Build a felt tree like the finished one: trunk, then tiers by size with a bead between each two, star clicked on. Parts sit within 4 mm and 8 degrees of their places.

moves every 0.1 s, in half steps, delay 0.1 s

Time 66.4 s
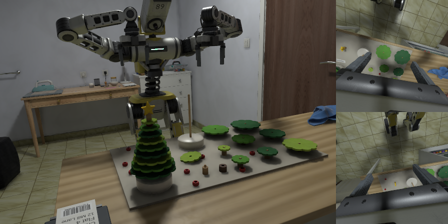C514 R459515541500600500593500537110e388472535 L546521533500600500593500537110e587478591

hold
B504500500
B515500500
B529500500
B542500500
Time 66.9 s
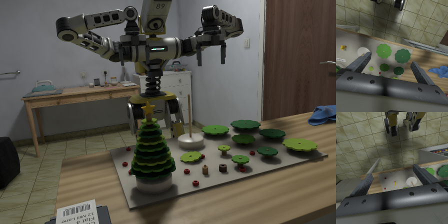C514 R460515538500600500593500537110e389472532 L547520529500600500593500537110e588478589

B552500500
B558500500
B560500501
B557500501
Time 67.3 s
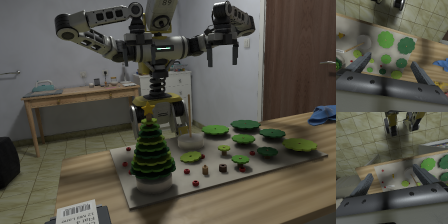C514 R469515516500600500593500537110e397472512 L556521507500600500593500537110e596478569

B550500500
B541500500
B529500500
B514500500
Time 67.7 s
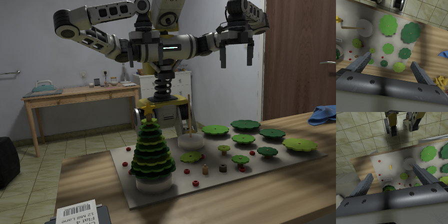C514 R477515496500600500593500537110e405472491 L564521487500600500593500537110e604478548

hold
hold
hold
hold
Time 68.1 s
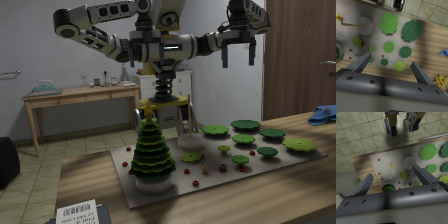C514 R477515495500600500593500537110e407472488 L565521486500600500593500537110e605478545

hold
hold
R516518482505516496500 L493516499501484508500
R534540462511534491460 L485536495505466517460
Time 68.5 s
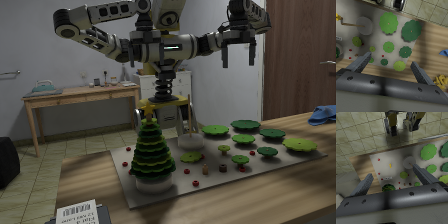C514 R478515494501600501593499536110e407472488 L564521486499600500592501539110e605478545

R547556447518546486460 L481550491508450525460
R555562440518554481460 L476558489508442529460
R559566434518560481464 L474560489509438531460
R561568433520560481500e516532482 L474560489510438533465
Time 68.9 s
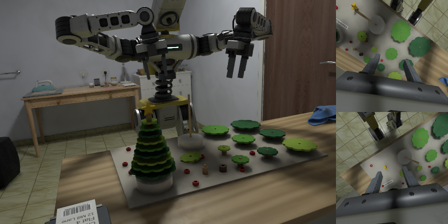C514 R489528482514598511599486499041e409478484 L560532484479598501569513571050e608485545

R560566431520560481500e519528483 L475560487507438532500
R560564431520560481500 L475560487509436531500
R560566431520560481500 L476558484509436531500e516536522
R561566429518560481500 L476558484507438532500
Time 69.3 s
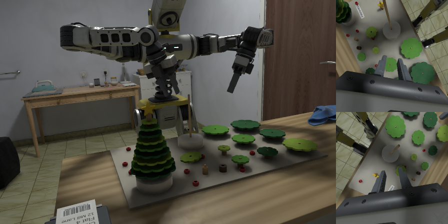C514 R502542467533593516585477453034e414485480 L554546481458590493523519595030e611495548

R560564427518560481500 L479558485507438532500
R560564427520560481500 L479558485509438531500
R560564427519560479500 L480558483509438531500
R560564427517560480500 L481556482509440531500
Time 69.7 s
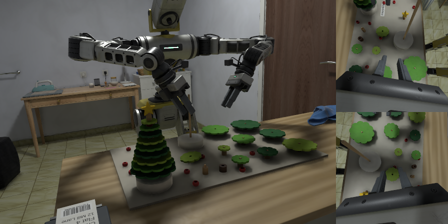C514 R515557452551585510553478418034e421495476 L549559478445580474473512596030e614503554

R559564425518560481500 L485546485507448527500
R558564426520560481500e558542488 L489536489504460520500
R557564424520560481500e562544493 L493520494502478510500e499506503
R555560425518560481500 Le499494498
